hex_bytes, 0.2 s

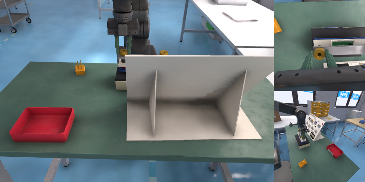R -48 338 744, 0 100 0, 100 0 4, 32. Base. Camera 485, 1 58 81, 100 -1 0

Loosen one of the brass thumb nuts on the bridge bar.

8008008008027FC285CC3800800800
